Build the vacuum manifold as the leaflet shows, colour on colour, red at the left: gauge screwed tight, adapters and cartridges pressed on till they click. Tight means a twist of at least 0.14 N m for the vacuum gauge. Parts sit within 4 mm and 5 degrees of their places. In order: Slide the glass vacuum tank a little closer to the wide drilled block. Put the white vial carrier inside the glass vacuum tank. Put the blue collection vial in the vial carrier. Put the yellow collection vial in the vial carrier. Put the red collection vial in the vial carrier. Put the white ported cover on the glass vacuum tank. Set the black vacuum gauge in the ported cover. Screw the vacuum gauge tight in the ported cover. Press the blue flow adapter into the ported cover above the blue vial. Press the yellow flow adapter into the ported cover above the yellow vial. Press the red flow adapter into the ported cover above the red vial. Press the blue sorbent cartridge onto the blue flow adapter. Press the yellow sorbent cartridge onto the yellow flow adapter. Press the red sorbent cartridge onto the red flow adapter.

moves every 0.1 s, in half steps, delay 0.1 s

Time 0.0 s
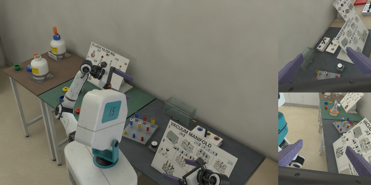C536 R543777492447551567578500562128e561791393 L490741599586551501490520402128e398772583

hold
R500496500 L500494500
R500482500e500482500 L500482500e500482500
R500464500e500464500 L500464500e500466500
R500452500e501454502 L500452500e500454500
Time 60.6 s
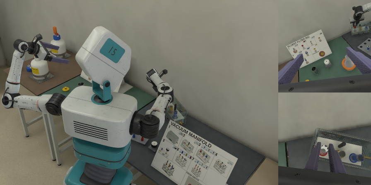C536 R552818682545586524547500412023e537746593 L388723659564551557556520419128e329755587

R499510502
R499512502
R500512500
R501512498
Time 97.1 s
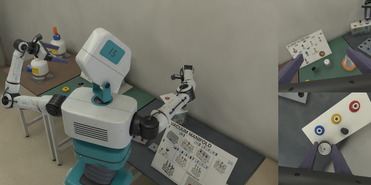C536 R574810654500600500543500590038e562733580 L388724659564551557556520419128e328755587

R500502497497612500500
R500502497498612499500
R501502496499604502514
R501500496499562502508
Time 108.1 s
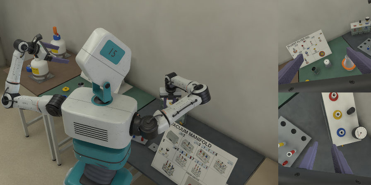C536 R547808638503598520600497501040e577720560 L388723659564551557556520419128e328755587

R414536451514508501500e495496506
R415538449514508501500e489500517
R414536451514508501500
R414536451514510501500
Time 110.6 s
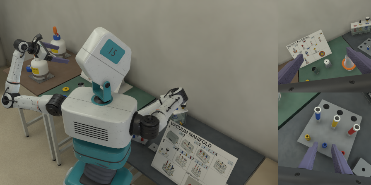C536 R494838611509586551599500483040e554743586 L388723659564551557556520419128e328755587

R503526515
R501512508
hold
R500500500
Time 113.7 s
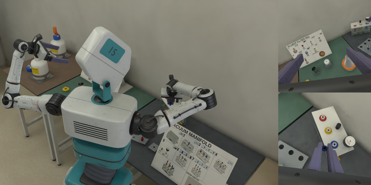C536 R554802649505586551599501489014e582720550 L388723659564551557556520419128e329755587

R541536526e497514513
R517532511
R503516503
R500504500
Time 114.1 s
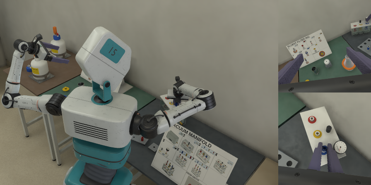C536 R563808654505586551599500490014e582723553 L388724659564551557556520419128e329755587

hold
hold
R498506499497498500500
R500514497
R498516499
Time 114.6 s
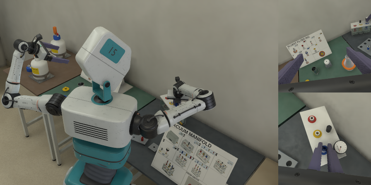C536 R563809654505586551600500490014e581723553 L388723659564551557556520419128e328755587

R500512500e503514500
R498514499e504518498
R498518499e504520498
R498524499
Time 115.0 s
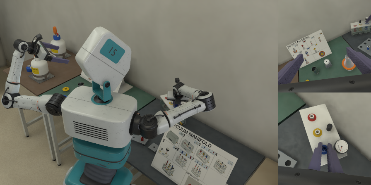C536 R563811654505586551600500491014e582726553 L388723659564551557556520419128e328755587

R498528499
hold
hold
R500510497
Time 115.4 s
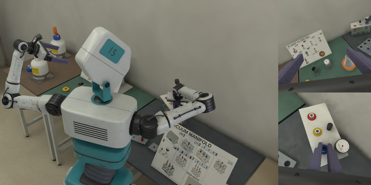C536 R563813654505586551600500490014e582728553 L388723658564551557556520419128e329755587

R500502497
hold
R498500499499500502500
hold
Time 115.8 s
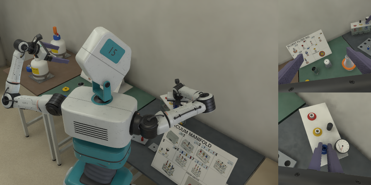C536 R563813654505586551600500491014e582728553 L388724659564551557556520419128e328755587

hold
R498500499499500502514
R498500499499500502511
hold
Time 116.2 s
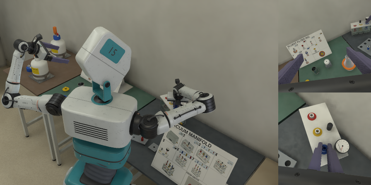C536 R563813654504586551600501491014e582728553 L388723659564551557556520419128e328755587

hold
hold
hold
R501488496
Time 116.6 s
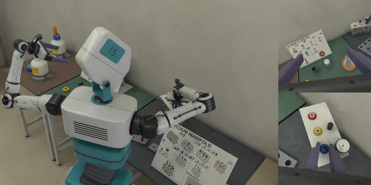C536 R562813653504586550600501491025e582728553 L388723659564551557556520419128e328755587

R500468487
R489454476501498498515
R468454466500496500500
R442468461500492500500
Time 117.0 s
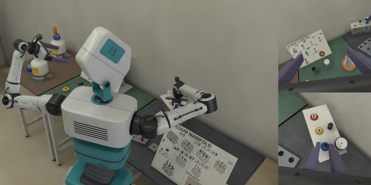C536 R560806649504586551600500492025e584726549 L388723659564551557556520419128e328755587

R419488460500488500500e498484496
R407508459500488500500
R405520459500486500500
R407530459499486502500
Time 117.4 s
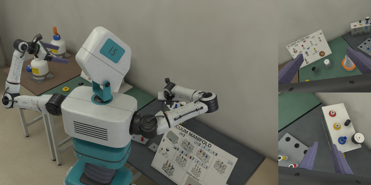C536 R543804640500586551600500500040e584723547 L388723659564551557556520419128e329755587

R409536460499486502500
R409540460500486500500e484512539
R411542461500486500500
R411544461500486500500
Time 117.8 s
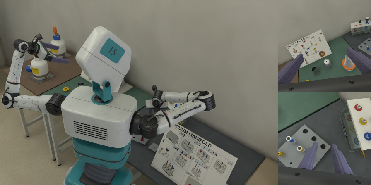C536 R523812632495586551599500510040e582725553 L388723659564551557556520419128e329755587

R411544461500486500500
R411542461499486502500e470534553
R411540461499486502500e462532557
R412540459500486500500e459538557
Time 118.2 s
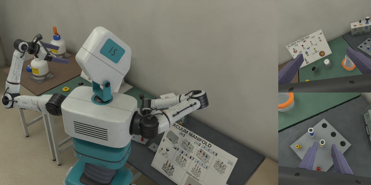C536 R504821623490586550598500520040e576732564 L388724659564551557556520419128e329755587

R412542459502486501500e454548553
R422536465502488501500e454542548
R442528473500492500500e464534535
R464516484500494500500
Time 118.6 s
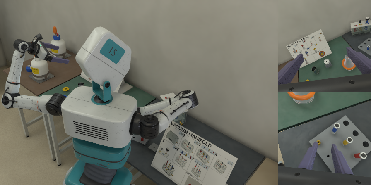C536 R486829615485586549596500529040e566741576 L388723659564551557556520419128e328755587

R485508493
hold
hold
R495516509
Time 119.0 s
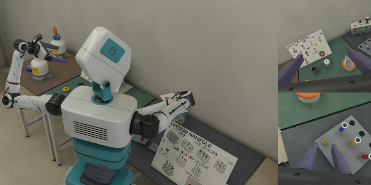C536 R483831614484586549595500531040e563744579 L388723659564551557556520419128e329755587

R491534518
R490540522499500502500
R492538522
R493532518e485514509
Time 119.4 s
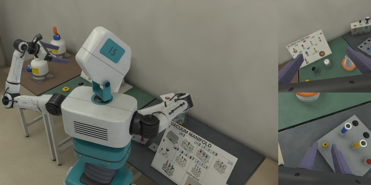C536 R481838618484586548595501531040e561748580 L388724659564551557556520419128e329755587

R494524513
R497512507
hold
hold
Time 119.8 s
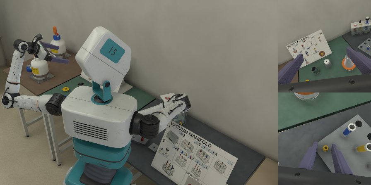C536 R480842620484586548595501531040e558751581 L388723659564551557556520419128e329755587

R502500501500500500460
hold
hold
hold
hold
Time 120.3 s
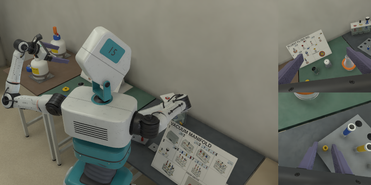C536 R480842620484586548595501531034e558751581 L388723659564551557556520419128e329755587

R498500499
R498496499
R500480500
R506458499500502500500
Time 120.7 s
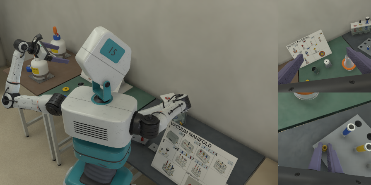C536 R480842620484586549595500531014e558751581 L388724659564551557556520419128e329755587

R537444499500508500500
R568442499500514500500e554448462
R590442501500518500500e560442448
R597444504498520499500
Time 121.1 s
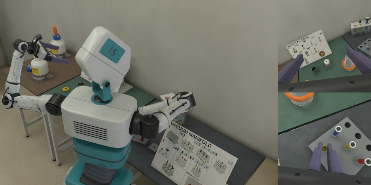C536 R488831620486586550597501526014e565743577 L388724659564551557556520419128e329755587

R597448517498522499500
R596452531500522500500
R593460550500522500500e527462455
R588466566498520499500e514466473
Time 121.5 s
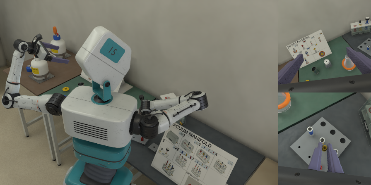C536 R509819624494586551599501510014e577733563 L388724659564551557556520419128e329755587

R585470574500520497500e506476487
R580474575501520498500e497482497
R579476577501520498500
R578472579500520500500
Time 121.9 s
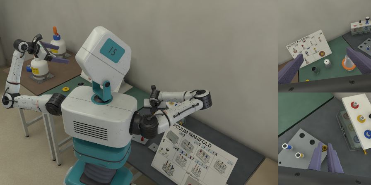C536 R527813639502586551600501495014e579727559 L388724659564551557556520419128e329755588

R581472578500520500500
R579474577501520498500e486490520
R579476577501520498500
R575480573501520498500
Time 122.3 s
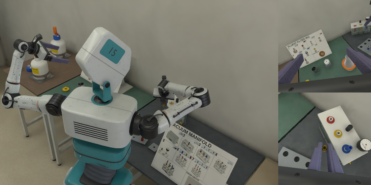C536 R545807656509586549598501480014e577725562 L388723659564551557556520419128e328755587

R554504551501514498500
R531526528501508498500
R514524511
hold
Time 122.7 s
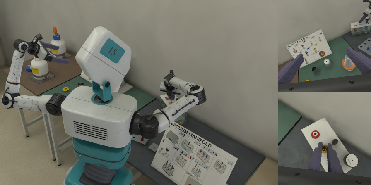C536 R557807667515586548595500470014e573727568 L388724659564551557556520419128e329755588

hold
hold
R498508499
R497514497502502501500
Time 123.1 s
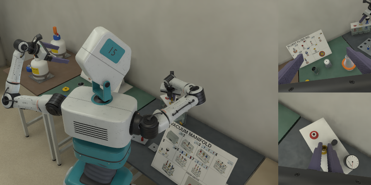C536 R557808668515586548595500469014e573728568 L388723659564551557556520419128e329755587

R496514499
R498512499
R498516499
R500520500
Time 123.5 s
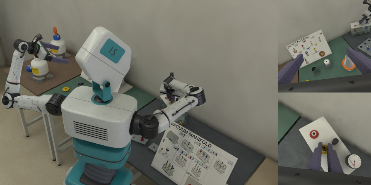C536 R557811668516586549595501469014e573729568 L388723659564551557556520419128e329755588

R500524500
R501528498
hold
hold
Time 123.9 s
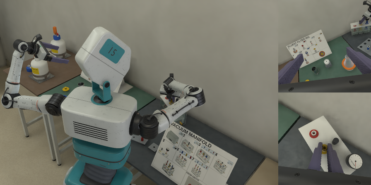C536 R557812668516585550595501469014e573730568 L387723658564551557556520419128e329755587

R498512499
R498504499
R498502499
hold
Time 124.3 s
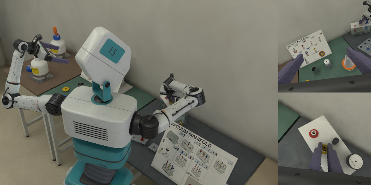C536 R557812668516586549595501469014e573730568 L388724659564551557556520419128e329755588

hold
R498502499500500500514
R498502499500500500511
hold
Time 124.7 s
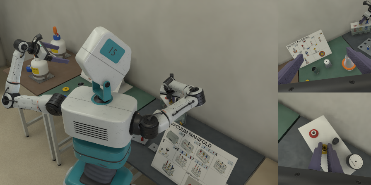C536 R557812668516586549595501469014e573730568 L388723659564551557556520419128e329755588

hold
hold
hold
R501486496
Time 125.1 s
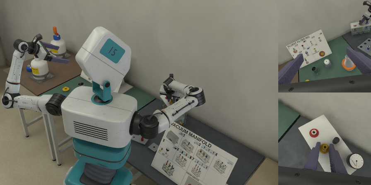C536 R556813667516586549595501469025e573730568 L388723659564551557556520419128e329755588

R497468487e506478489
R487458474500500500515e509470482
R476462457500502500500e513470474
R461480443500504500500
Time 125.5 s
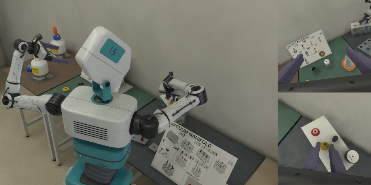C536 R555807665516586549595501469025e574726566 L388723659564551557556520419128e329755588

R449504433500506500500
R441520427500508500500
R440524425500508500500
R438524424498508499500e499504504
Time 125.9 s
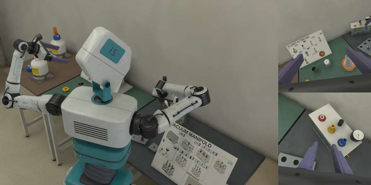C536 R543807648518585549593501464040e577724561 L388723659564551557556520419128e328755587

R438524424498508499500e490502515
R438524424500508500500e486504520
R440526425500508500500
R440528425500508500500
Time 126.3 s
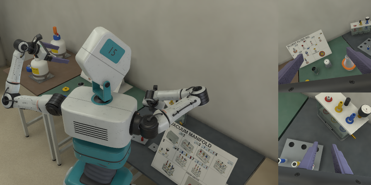C536 R530812632522585548591500458040e576725564 L388724659564551557556520419128e329755588

R440532428500508500500
R441538429500508500500e463532549
R443542428500508500500e450538555
R444544429498508499500
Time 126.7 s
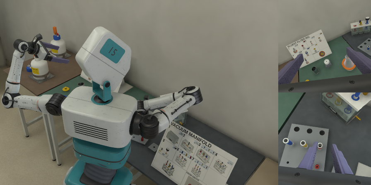C536 R517819616525584548588501453040e570731572 L388723659564551557556520419128e329755588

R446548433498506499500
R453544444500506500500
R466536457500506500500
R479524472
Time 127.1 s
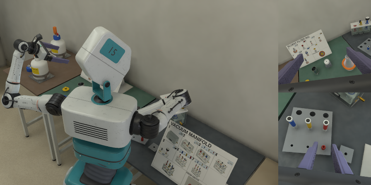C536 R506829602528584546586500449040e558744583 L388724659564551557556520419128e329755588

hold
R498502499500500500500
hold
R500500500
R505508504
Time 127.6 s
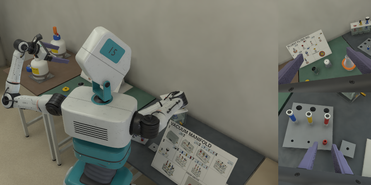C536 R504831600528584546585500448040e554748585 L388723659564551557556520419128e329755588

R511524514e503500497
R515536523
R515538523
R513534519
